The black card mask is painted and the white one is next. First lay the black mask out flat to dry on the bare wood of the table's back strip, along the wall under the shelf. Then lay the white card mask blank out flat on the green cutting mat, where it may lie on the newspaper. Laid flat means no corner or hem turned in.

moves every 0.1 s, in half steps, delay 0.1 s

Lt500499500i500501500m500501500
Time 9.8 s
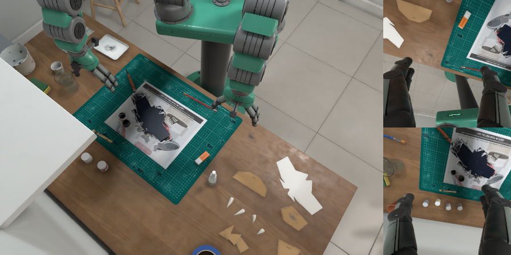C564 R413695394500600500592500462126t500425646i512574647m488574647e432600449 L532703364500600500408500538126t500575645i512426647m488426647e552603415

R506506504t500506500i500494500m500494500 L490502501500502500500t500494500i500506500m500506500
R514516510498502501500t500512500i500489500m500489500 L477508506500504500500t500488500i500512500m500512500
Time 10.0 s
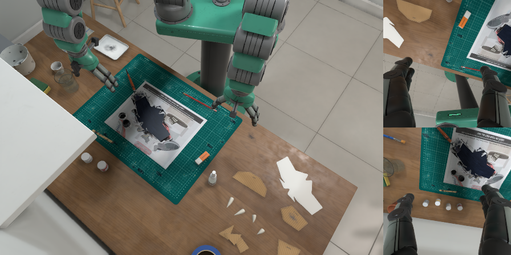C564 R413695394500600500592500462126t500425646i512573647m488573647e432600449 L532703364500600500408500538126t500574646i512427647m488427647e552603416

R530532520496506501500t500511500i500489500m500489500 L451518512500510500500t500488500i500512500m500512500
R546548531494508502500t500509499i500490499m500490499 L425526516500516500500t500490500i500511500m500511500
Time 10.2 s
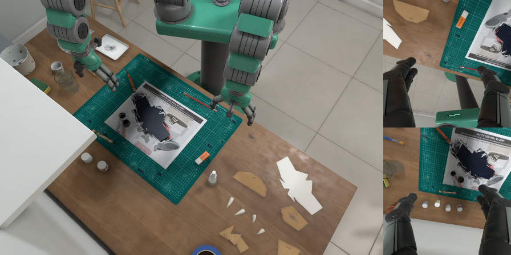C564 R415697395499600499592500461115t500434646i512565647m488565647e433600450 L529704364500600500409500540114t500566646i512435647m488435647e550603416

R556558542494510502500t500507500i500489500m500489500 L406534521500520500500t500493500i500510500m500510500
R561562545494510500500t500506500i500489500m500489500 L399536525498522501500t500495500i500504500m500504500
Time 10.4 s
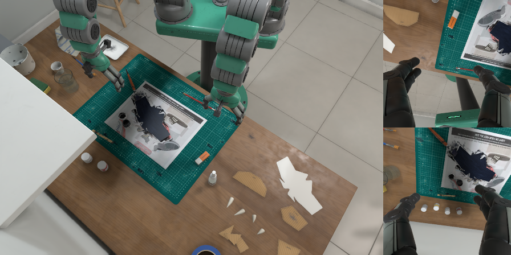C564 R421703399498600497591501458104t500439646i512559647m488559647e435600452 L520707366500600500411500546102t500560646i512441647m488441647e544605416

R563564544494512500500t500506500i500488500m500488500 L397536526498524501500t500495500i500504500m500504500
R563564544492512501500t500506500i500489500m500489500 L397534526500524500500t500502500i500503500m500503500
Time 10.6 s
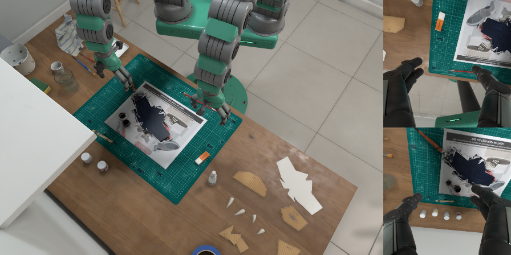C564 R427710403497600495589500454093t500442646i512552647m488553647e439600455 L509712369501600500416501554096t500557646i512445647m488445647e536608417

R561566543492510501500t500507500i500496500m500496500 L395536526500522500500t500493501i500511500m500511500
R561568543492510501500t500508500i500496500m500496500 L397538526499522503500t500499500i500501500m500501500
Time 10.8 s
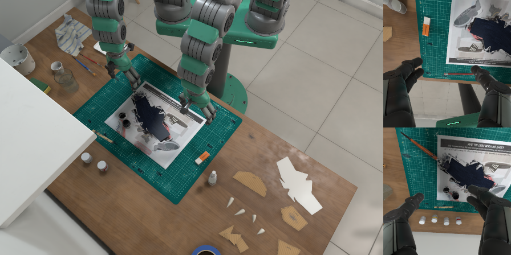C564 R434717408496600492587500450083t500446646i512546647m488546647e444602456 L498715372501600500421501561093t500557646i512447647m488447647e528611417

R558572542494510500500t500509500 L401546524499522503500t500494500i500504500m500504500
R552576537494512500500t500501500i500496500m500496500 L406552523498522501500t500501499i500496500m500496500
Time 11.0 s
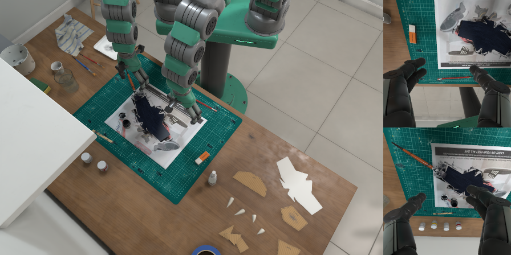C564 R441725412494599490585499447077t500451646i512545647m488545647e450604457 L487719375501600500426501567086t500554646i512450647m488450647e519615418

R549578532491512499500t500508500i500489499m500489499 L410562521500524500500
R547578533491510499500t500501500i500499500m500499500 L418572521501524502500
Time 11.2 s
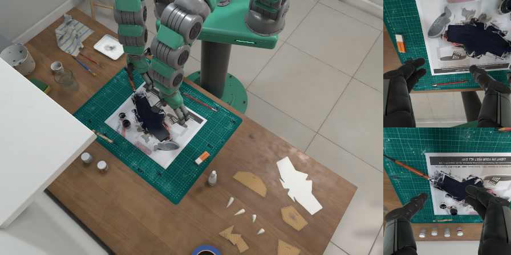C564 R446733416493599488582499443073t500453646i512543647m488543647e455607455 L477725377502600500432502573087t500553646i512449647m488449647e511620419

R536564526494508500500t500506500i500497500m500497500 L424576519499522503500
R527544518t500500499i500505500m500505500 L428578518499520503500
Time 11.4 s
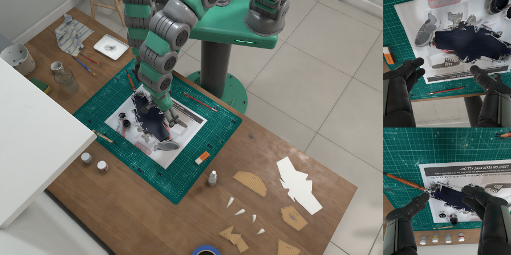C564 R451741419493599485580497440066t500456646i512539647m488539647e460612452 L468733380502600500439501579090t500554646i512448647m488448647e504626419

R515522508497502499500 L439562514499518503500
R506510504t500498500 L461542509499512503500
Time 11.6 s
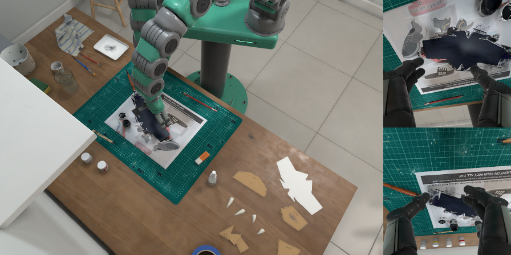C564 R453745421492598484579497439066t500457645i512541647m488541647e463616450 L461741382502600500444501583090t500554646i512448647m488448647e498634419

L478524505499506503500
R500500500500500500500
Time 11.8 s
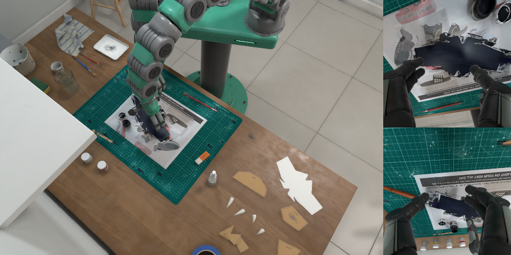C564 R453746421492598484579496439069t500456645i512542646m488542646e464616450 L457745382501600500448501585090t500554646i512448647m488448647e494638418

L500502500
hold
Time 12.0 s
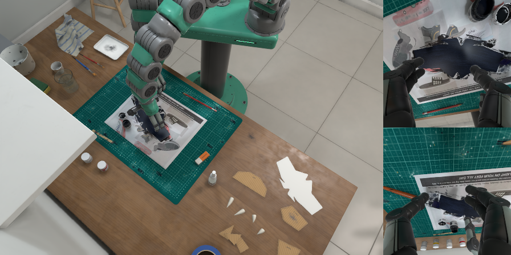C564 R453746421492598484579496439070t500456646i512543646m488543646e464616450 L457745382501600499448501585090t500554646i512448647m488448647e493639419

hold
R500508500 L500506500
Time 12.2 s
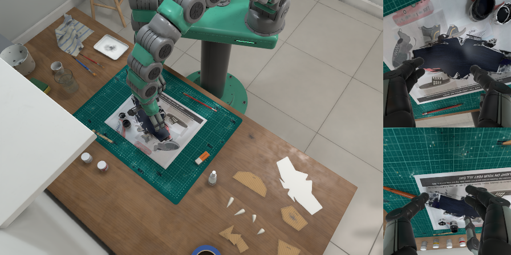C564 R453746421492598484579496439070t500456646i512543646m488543646e464616450 L457746382501600499448501585090t500554646i512448647m488448647e493639419

R499524498 L500516500
R499538496 L500528500
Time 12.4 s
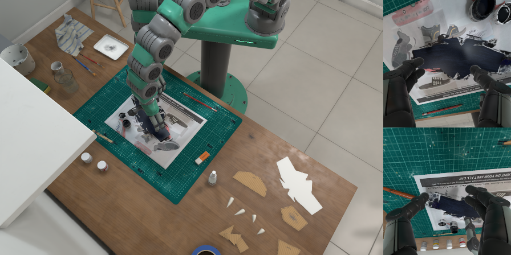C564 R453747421492598484579496439070t500456646i512543646m488543646e464617449 L457747382501600499448501585090t500554646i512448647m488448647e493639419

R497546497 L499536498
R497540499502498499500 L499538498
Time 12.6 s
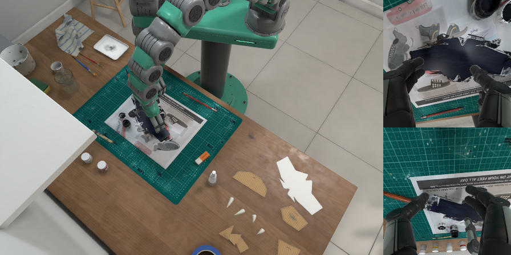C564 R453751420492598484579496439070t500456646i512543646m488543646e463620446 L457750383501600500448501585090t500554646i512448647m488448647e493641418

R499526498 L499532498
R501514497 L500522500
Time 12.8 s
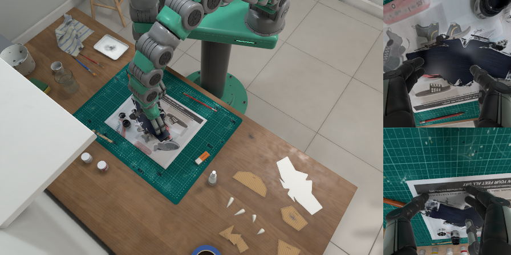C564 R453755420493599485579497439070t500456645i512543646m488543646e463624442 L457754382501600499448501585090t500554646i512448647m488448647e492644417

L500516500
Rt500501500i500501501 L501512502
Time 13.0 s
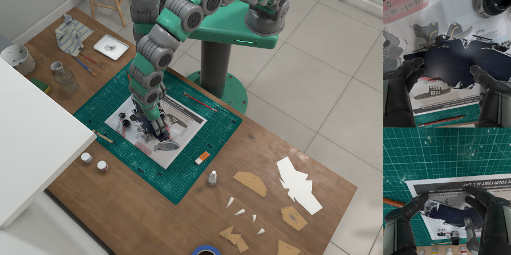C564 R453755420492599486579498439071t500455645i512542646m488543646e463624442 L457755382500600499448501585090t500555645i512447647m488447647e492645417

L501512502t500499500
Rt500502500
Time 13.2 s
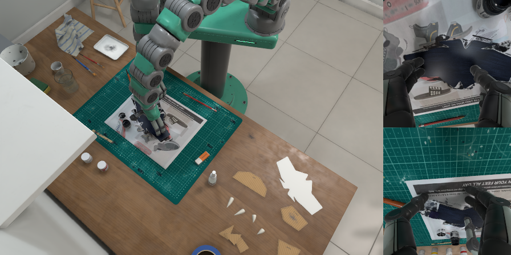C564 R453755420492599486579497439071t500455645i512542646m488543646e463624442 L457755382500600499448501585090t500555645i512447647m488447647e492645417

hold
Rt500502501i500502501
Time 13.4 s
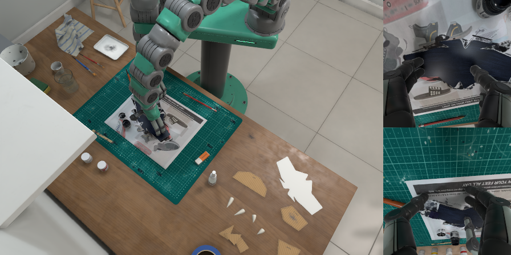C564 R453755420492599485579497439071t500455645i512542646m488543646e463624442 L457755382500600499448501585090t500554645i512447647m488447647e492645417

R500510500t500503501
R500508500 L501510497
Ri500502501 L504508486t500499501
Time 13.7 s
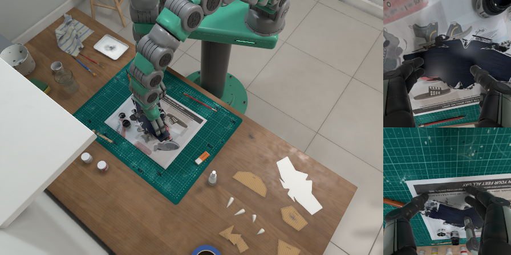C564 R453755420492599485579497439071t500455645i512542646m488543646e463624442 L457755382500600499448501585090t500555645i512447647m488447647e492645417

L506508473
Ri500502501 L510506454i500499500m500498500
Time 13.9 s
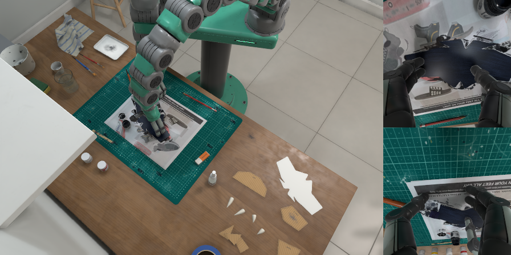C564 R453755420492599485579497439070t500456645i512543646m488543646e463624442 L457755380500600499448501585090t500556645i512448647m488449647e492646416

L517506437498500501500t500497501i500497500
L519506424496500506500t500496501
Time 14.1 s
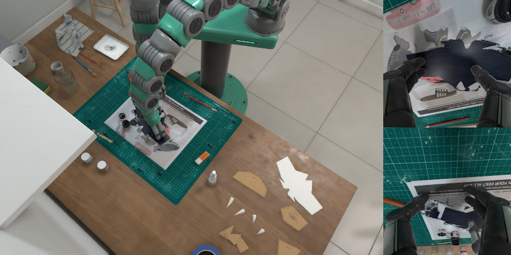C564 R453755420492599485580497440070t500456645i512543646m488543646e463624442 L458755375500600499448501585090t500557645i512449647m488449647e493647413

Ri500502501 L515506417492500509500i500496499m500496499
L512506414487500513500t500495500i500498499
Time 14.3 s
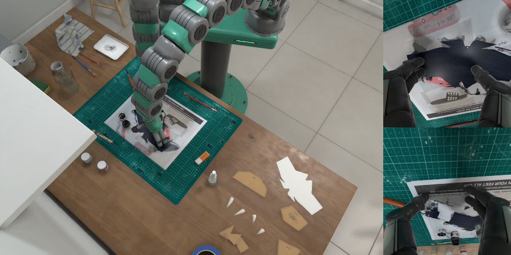C564 R453755420492599485580497440070t500456645i512543647m488543646e463624442 L459755367498600498448501585091t500556646i512447647m488449647e495649408

L508506415486500515500t500495500i500500499
L505506414485500518500i500501500m500496500
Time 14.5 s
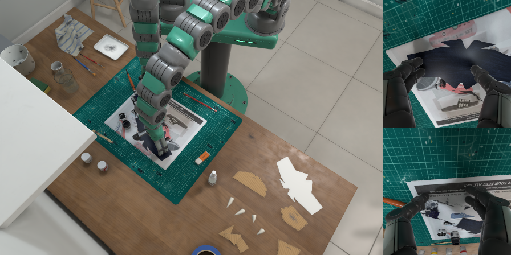C564 R453755420492599485580497440070t500456646i512543647m488543646e463624442 L460755358493600494448501586091t500555646i512446646m488447646e498650403

Ri500503501 L501506415483498518500
L497506415483496518500
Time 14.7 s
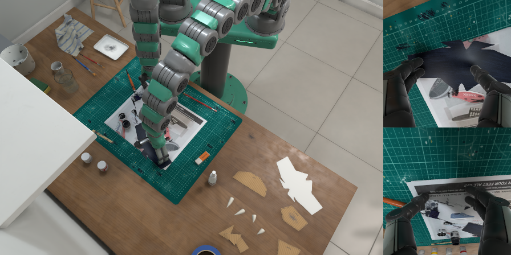C564 R453755420492599485580497440070t500456646i512543647m488543646e463624442 L460755349487599490448502585091t500555645i512446646m488447646e502652399

L493506414483492518500
L493506414483490518500t500495500
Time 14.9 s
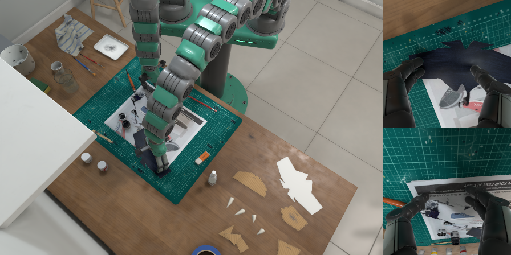C564 R453755420493599485580497440069t500456646i512543647m488543646e463624442 L459755340481597484446503584091t500555645i512447646m488447646e505654396

L491506416480490517500
L491506415480490517500
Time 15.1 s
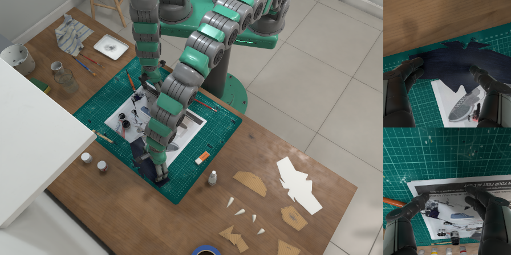C564 R453755420493599485580497440069t500456646i512543647m488543646e463624442 L457755331475595479443504582090t500553645i512447646m488445646e507657392

L489508417480490517500t500497501m500501501
L489508415480488517500m500502500
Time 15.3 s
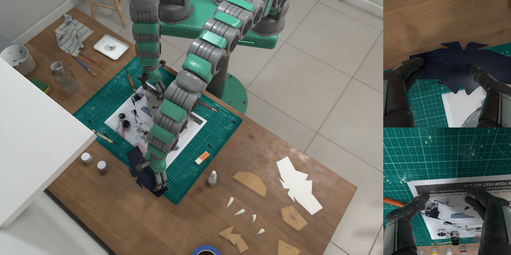C564 R453755420493599485580497440069t500457646i512543647m488543646e463624442 L456755322470591473440504580090t500553645i512447646m488444646e508661389

L488510418480490517500t500498501m500503500
L488512418480490515500m500503500
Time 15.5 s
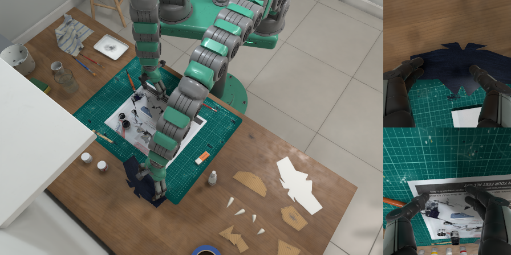C564 R453755420493599485580497440069t500457646i512543647m488543646e463624442 L455755314466588466437505577090t500553646i512447646m488445647e509665386

Rt500501500 L488510418478490516500
L488508426479490513500t500499500
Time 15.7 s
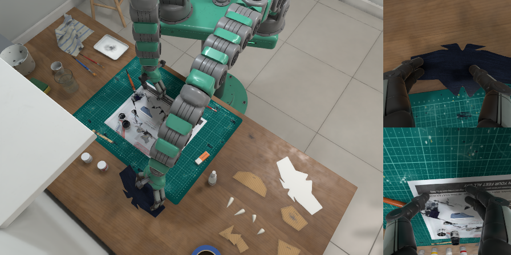C564 R453755420493599485580497440069t500457646i512543647m488543646e463624442 L453755305462583460434506575089t500553646i512447646m488446646e510671383

Ri500502500 L490508432481490513500
Rt500500501 L491508448484492509500
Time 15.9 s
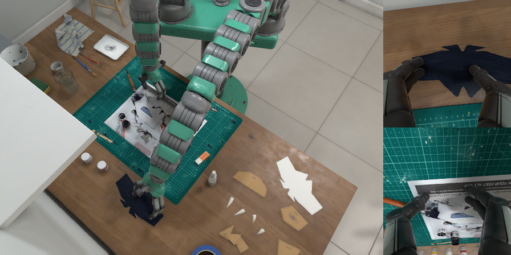C564 R453755420493599485580497440069t500457645i512543647m488543646e463624442 L451755297459579454431507572089t500553646i512447646m488447647e511677381

L495508466489496506500
L497506484t500499500
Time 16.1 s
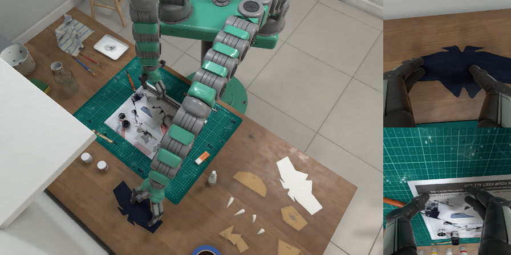C564 R453755420492599485580497440069t500456645i512543647m488543646e463624442 L451755292458575450429507570089t500553645i512447646m488447647e511683379

L498506494496498499500
hold
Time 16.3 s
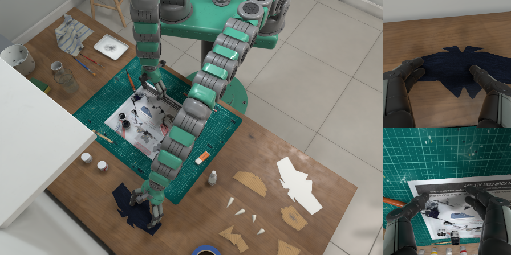C564 R453755420492599485580497440069t500456646i512543647m488543646e463624442 L450755291457574449429507570089t500554645i512447646m488448647e511685379

Lt500499501m500499500
hold
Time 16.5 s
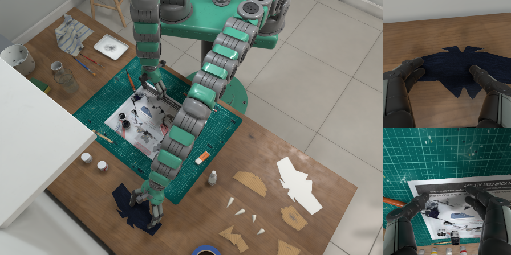C564 R453755420492599485580497440070t500456646i512543647m488543646e463624442 L450755291457574448429507570089t500553645i512447646m488447647e511685379

R501504502 L500500500t500500501
R501494502t500499500 L502490499
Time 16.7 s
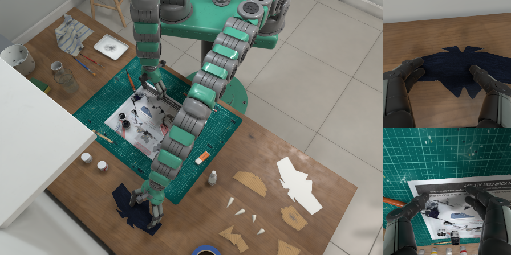C564 R453755420492599485580497440070t500456646i512543647m488543646e463624442 L450755291457574448429507570090t500553646i512447646m488447647e511685379

R499476503i500502500 L513470502501500497500
R492452503i500499500 L529448505503502495500
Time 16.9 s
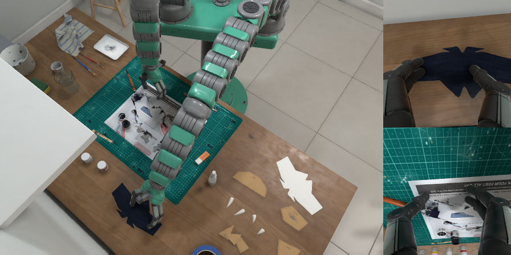C564 R453754420492599485580497440071t500456646i512544647m488543646e463624442 L451754291458574448429508570090t500554646i512447646m488447647e511684379

R482432502501502497500e467444553 L549434507504504494500t500501499
R470422499506502498500e451440556 L566430510508504491500
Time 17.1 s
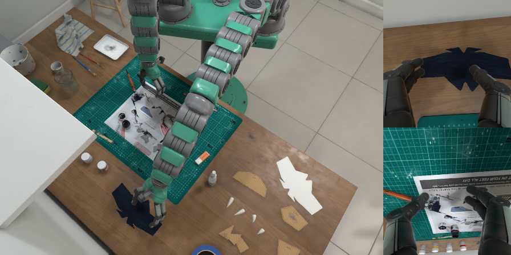C564 R452748421493599485579496439071t500455646i512544647m488543646e462620446 L455748291458575449429509570090t500554646i512447646m488447647e513678379

R459416497508500497500e445442556 L579426510509504489500
R454412496508500497500 L582430511511506488500
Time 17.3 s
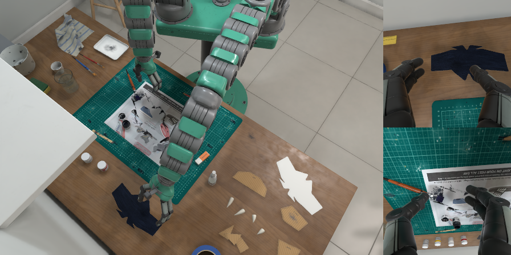C564 R448739421494599487579497439071t500455646i512544647m488543646e457614453 L462741292460578451431509571090t500554645i512447646m488447647e517668379

R450418495509502497500 L585426508511506490500
R444424495509502497500 L585430510513506489500
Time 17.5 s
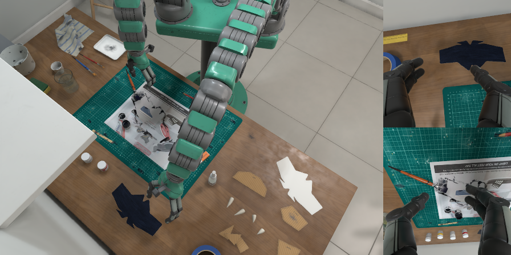C564 R444730421495599489579497439071t500455646i512544647m488543646e451608459 L471733293462580454432510573091t500554645i512447646m488447647e523659380

R435428494509500497500 L585430510513506487500
R427436497509500497500 L588436511513506487500
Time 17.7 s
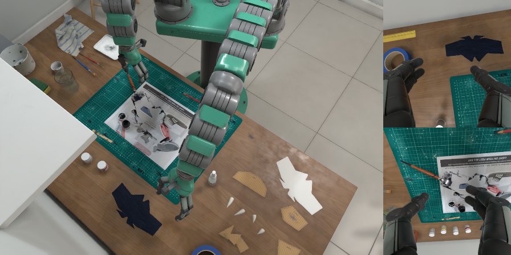C564 R437722420497600492579497439071t500455646i512544647m488543646e446603464 L480725294464583458434509575091t500555645i512447646m488447647e528652380

R422440494509502497500 L592448512511506490500
R425444495510502499500 L599464512511506488500
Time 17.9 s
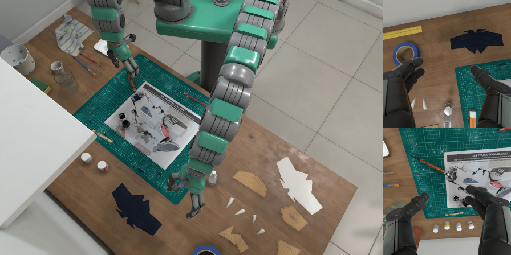C564 R429715420499600495579498438071t500455646i512544647m488543646e439601467 L489719296466586462436509576091t500555645i512447646m488447647e534646380

R439454495508500499500 L603482512511506488500
R457468497 L608496515513506489500
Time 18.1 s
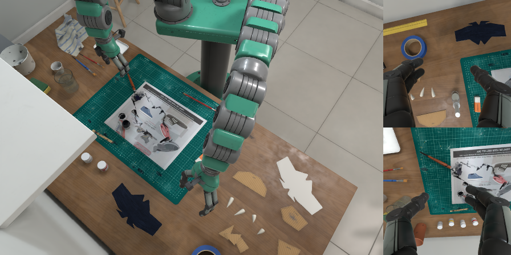C564 R422710420500600498579499438071t500455646i512544647m488543646e433600469 L500715297469588465438510578091t500555645i512447646m488447647e540640380

R477484499 L610500514513504489500
L611498512511504488500
